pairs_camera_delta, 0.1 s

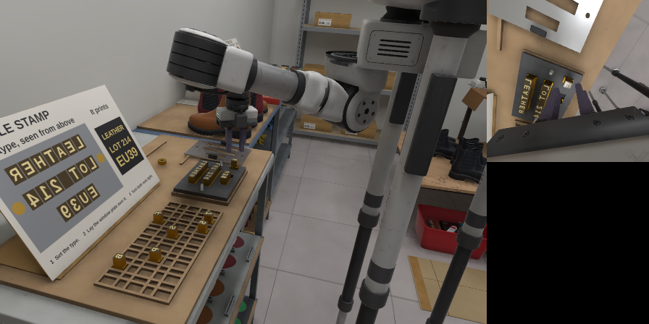R -24 -43 1051, -6 91 41, 94 -9 33, 29. Base. Camera 502, 6 -91 -42

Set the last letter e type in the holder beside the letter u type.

position x=+1 y=+4 z=+2 rotation rx=-1.0 ry=+19.3 rz=+8.7 | base forward=+0 left=+0 turn_left=+0.0
